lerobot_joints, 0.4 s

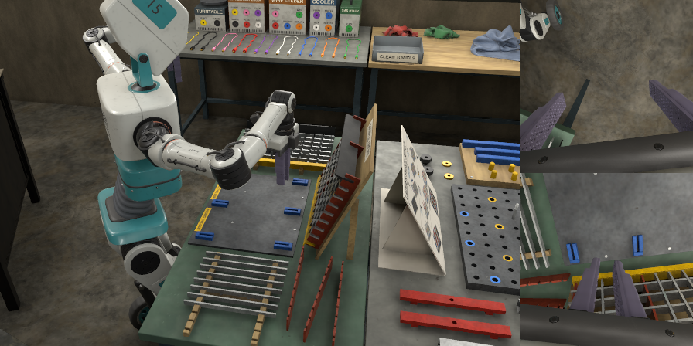R joints 117 68 -101 112 -76 98 -86, 398 -328 203, 0 1 -100, 77 64 1, 20. L joints 46 110 -31 103 108 -103 2, 284 543 247, 0 0 -100, 0 100 0, 128. Torso joints 369. Base. Camera -151 -1536 1082, 31 78 -54, 93 -38 -2
{"right_j1.pos": 116.9, "right_j2.pos": 68.2, "right_j3.pos": -101.4, "right_j4.pos": 112.2, "right_j5.pos": -75.6, "right_j6.pos": 98.5, "right_j7.pos": -85.9, "right_grip.pos": 16, "left_j1.pos": 45.8, "left_j2.pos": 110.3, "left_j3.pos": -30.8, "left_j4.pos": 103.1, "left_j5.pos": 107.9, "left_j6.pos": -102.6, "left_j7.pos": 2.3, "left_grip.pos": 100, "t1.pos": 369.1, "forward.pos": 0.0, "left.pos": 0.0, "turn_left.pos": 0.0}

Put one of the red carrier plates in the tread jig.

{"right_j1.pos": 114.8, "right_j2.pos": 78.0, "right_j3.pos": -102.3, "right_j4.pos": 110.0, "right_j5.pos": -81.0, "right_j6.pos": 99.3, "right_j7.pos": -80.3, "right_grip.pos": 16, "left_j1.pos": 45.7, "left_j2.pos": 110.3, "left_j3.pos": -30.7, "left_j4.pos": 103.2, "left_j5.pos": 107.9, "left_j6.pos": -102.6, "left_j7.pos": 2.4, "left_grip.pos": 100, "t1.pos": 369.1, "forward.pos": -0.2, "left.pos": 0.0, "turn_left.pos": 0.0}
